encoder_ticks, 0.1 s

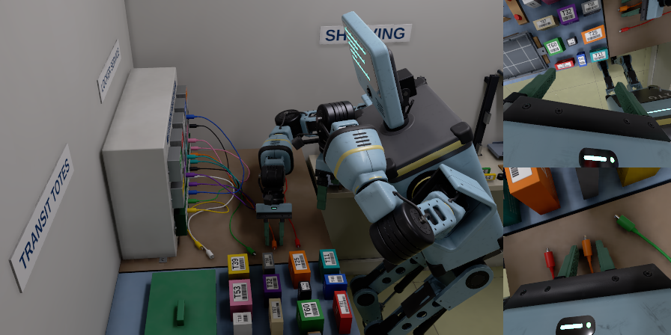R joints 103 29 -89 106 81 -52 -11, 466 25 16, 4 58 -81, 100 -7 0, 32. L joints 149 49 -76 117 126 -111 49, 356 214 334, 0 0 -100, -48 -88 0, 110. Torso joints 380. Base. Camera 626 1227 1056, -6 -84 -53, -100 8 -1
3222,2381,1032,3259,2971,1455,1926,32,3740,2606,1183,3385,3486,788,2610,110,380,0,0,2048

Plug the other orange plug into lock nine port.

3224,2378,1030,3257,2971,1451,1928,1,3740,2606,1183,3385,3486,788,2610,110,380,0,0,2048
